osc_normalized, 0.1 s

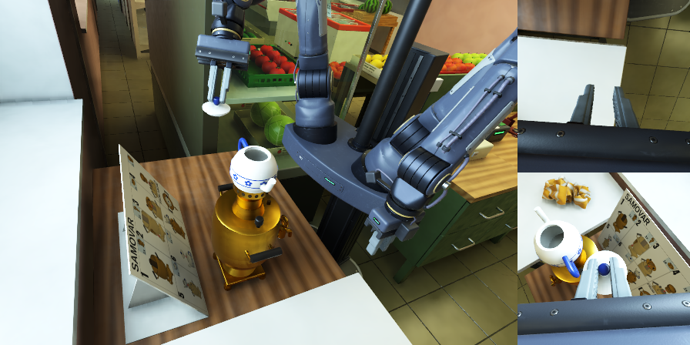R 528 -63 480, 41 49 -77, 77 -64 0, 14. L 307 315 244, -1 0 -100, -98 21 1, 24. Base. Camera 834 453 752, -53 -59 -61, -80 58 14

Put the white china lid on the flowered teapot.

[-0.041, 0.142, -0.027, 0.006, 0.001, 0.038, 1.00, 0.000, 0.000, 0.000, 0.000, 0.000, 0.000, 0.57, 0.000, 0.000, 0.000]
